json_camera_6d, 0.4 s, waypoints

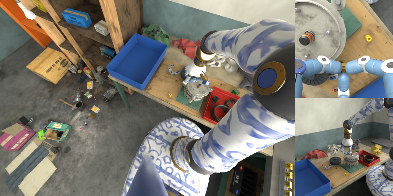R 231 -99 634, -1 40 91, -97 -22 9, 8, tips 0 -12 132, 10 6 132, -10 6 132. Base. Camera 711, 0 -40 -91
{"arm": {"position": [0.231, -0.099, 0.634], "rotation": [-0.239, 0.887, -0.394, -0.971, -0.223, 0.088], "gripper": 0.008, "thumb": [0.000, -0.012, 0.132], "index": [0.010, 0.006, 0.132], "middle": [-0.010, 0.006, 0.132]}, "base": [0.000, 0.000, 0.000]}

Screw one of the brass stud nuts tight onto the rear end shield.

{"arm": {"position": [0.321, -0.076, 0.612], "rotation": [0.420, 0.830, -0.366, -0.907, 0.383, -0.173], "gripper": 0.000, "thumb": [0.000, -0.008, 0.130], "index": [0.005, 0.003, 0.128], "middle": [-0.004, 0.002, 0.128]}, "base": [0.000, 0.000, 0.000]}
